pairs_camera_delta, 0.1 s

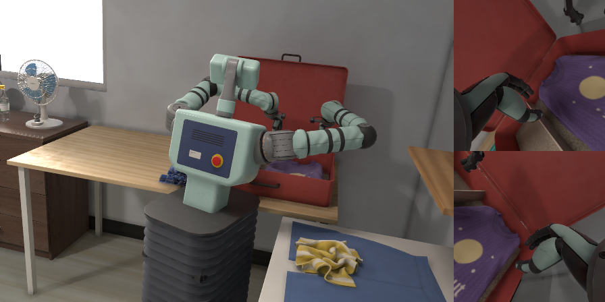R 436 -48 1926, -6 92 38, 13 -37 92, 35, tips 13 15 105, 18 63 106, 3 63 105. L 232 -81 1971, -6 92 38, -49 30 -82, 35, tips 12 -15 105, 17 -63 105, 3 -63 105. Base. Camera 748, 8 -95 -31

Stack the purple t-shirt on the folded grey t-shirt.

R: position x=-4 y=-5 z=-41 rotation rx=-1.8 ry=+0.5 rz=+0.8 grip=+1 thumb thumb_x=+0 thumb_y=+0 thumb_z=+0 middle middle_x=+0 middle_y=+0 middle_z=+0 | L: position x=-16 y=-6 z=-38 rotation rx=-1.6 ry=-1.8 rz=+0.0 grip=-1 thumb thumb_x=+0 thumb_y=+0 thumb_z=+0 middle middle_x=+0 middle_y=+1 middle_z=+0 | base forward=+0 left=+0 turn_left=+0.0
